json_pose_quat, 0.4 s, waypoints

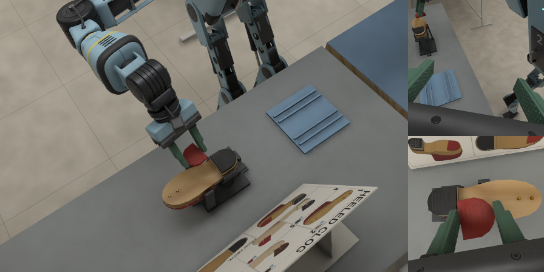R 481 -554 193, 52 6 -85, 12 -99 0, 46. L 404 59 341, -34 -84 -43, -85 47 -25, 110. Camera 871 -737 1026, -43 24 -87, 59 80 -7
{"right": {"position": [0.481, -0.554, 0.193], "rotation": [0.015, -0.961, -0.058, -0.272], "gripper": 0.046}, "left": {"position": [0.404, 0.059, 0.341], "rotation": [0.396, 0.372, -0.759, 0.358], "gripper": 0.110}}

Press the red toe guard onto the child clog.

{"right": {"position": [0.466, -0.624, 0.168], "rotation": [-0.001, -0.963, 0.006, -0.269], "gripper": 0.036}}
